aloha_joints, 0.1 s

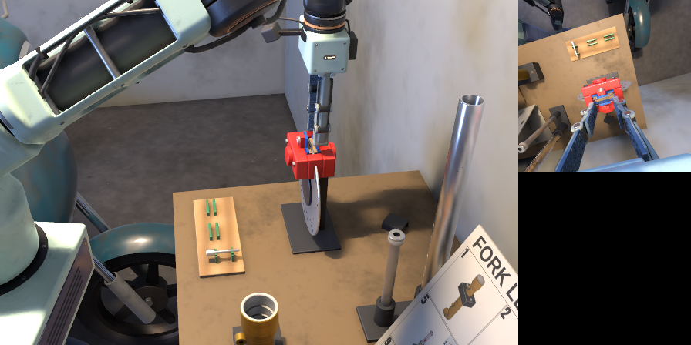R joints -96 -57 -115 86 -53 71 66, 415 -402 227, 0 1 -100, 98 20 0, 36. Torso joints 400. Base. Camera -498 -380 810, 80 7 -60, 8 -100 -1
[-1.667, -0.993, -2.013, 1.502, -0.918, 1.247, 1.149, 0.26, 0.400, 0.000, 0.000, 0.000]

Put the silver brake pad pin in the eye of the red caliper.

[-1.645, -0.952, -1.983, 1.518, -0.889, 1.273, 1.148, 0.22, 0.400, 0.000, 0.000, 0.000]
